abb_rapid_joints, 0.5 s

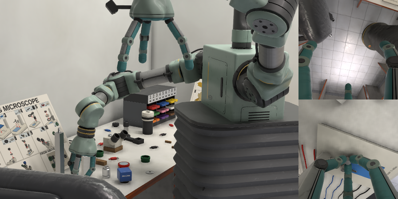R joints 72 30 -88 97 -143 94 94, 537 -121 40, 18 4 -98, -57 82 -7, 8, tips 0 -13 146, 10 5 146, -10 5 147. L joints 151 50 -126 76 -119 149 -131, 426 421 505, -1 0 -100, 0 -100 0, 142, tips 0 82 147, 71 -41 147, -71 -41 147. Torso joints 334. Base. Camera 672 1397 638, -24 -95 -21, -97 24 2
T_ROB_R: MoveAbsJ [72.0,30.2,-87.9,96.6,-143.5,94.1,94.3], vmax, fine, tool0;
T_ROB_R: g_MoveTo 7.9;
T_ROB_R: Set_thumb [0.0,-12.8,146.3];
T_ROB_R: Set_index [10.2,5.4,146.5];
T_ROB_R: Set_middle [-10.2,5.2,146.6];
T_ROB_L: MoveAbsJ [151.2,49.8,-126.4,75.7,-119.1,148.7,-130.9], vmax, fine, tool0;
T_ROB_L: g_MoveTo 142.1;
T_ROB_L: Set_thumb [0.0,82.0,146.6];
T_ROB_L: Set_index [71.1,-41.1,146.5];
T_ROB_L: Set_middle [-71.1,-41.0,146.5];
Set_torso [334.5];
Set_base [0.0,0.0,0.0];

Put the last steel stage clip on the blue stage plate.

T_ROB_R: MoveAbsJ [72.1,29.0,-87.7,92.7,-140.3,94.5,91.2], vmax, fine, tool0;
T_ROB_R: g_MoveTo 0.0;
T_ROB_R: Set_thumb [1.0,-4.7,142.2];
T_ROB_R: Set_index [2.2,-0.7,142.4];
T_ROB_R: Set_middle [-3.8,0.3,143.3];
Set_base [0.0,0.1,0.0];
